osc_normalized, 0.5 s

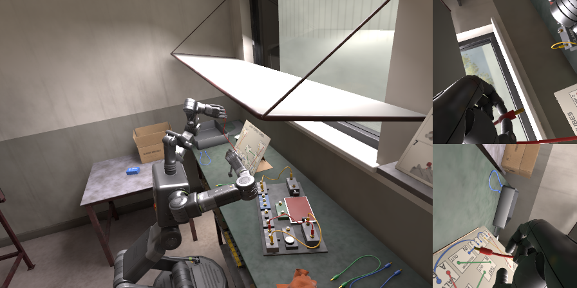R 507 204 168, 74 48 -47, -55 84 0, 14, tips 17 27 107, 17 67 108, 6 44 74, -10 40 66, -22 39 59. L 453 188 481, 82 37 -43, -41 91 0, 1, tips 19 -34 106, 18 -56 109, 6 -45 63, -10 -43 56, -22 -42 51. Base. Camera 23 -1288 1025, 21 88 -42, 95 -29 -13

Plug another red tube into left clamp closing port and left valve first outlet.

[0.000, 0.000, 0.000, 0.000, 0.000, 0.000, 0.71, 0.000, 0.000, 0.000, 0.000, 0.000, 0.000, 0.000, 0.000, 0.000, 0.000, 0.000, 0.000, 0.000, 0.000, 0.000, -0.178, -0.203, -0.071, -0.008, 0.012, -0.403, 1.00, 0.000, 0.000, 0.000, 0.000, 0.000, 0.000, 0.000, 0.000, 0.000, 0.000, 0.000, 0.000, 0.000, 0.000, 0.000, 0.000, 0.000, 0.000]
